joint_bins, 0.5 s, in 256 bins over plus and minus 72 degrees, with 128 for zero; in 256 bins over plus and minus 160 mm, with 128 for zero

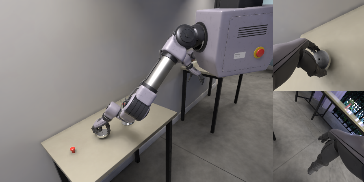R joints 55 -7 25 149 101 -49, 587 -186 134, 6 1 -100, -56 -82 -4, 96, tips 15 -12 123, 26 105 124, 5 106 125, -16 106 122, -40 102 103. L joints -27 43 81 0 -45 88, 271 643 34, 0 0 -100, -42 -91 0, 72, tips 15 -7 125, 25 -95 127, 5 -92 125, -11 -40 59, -27 -37 54. Torso joints 645. Base. Camera -656 560 763, 88 -16 -45, -21 -97 -8

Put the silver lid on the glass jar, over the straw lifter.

127 128 129 128 128 128 255 128 128 128 128 128 128 128 128 128 128 128 128 128 128 128 129 139 165 138 77 136 151 128 128 128 128 128 128 128 128 128 128 127 127 128 127 126 128 128 128 128
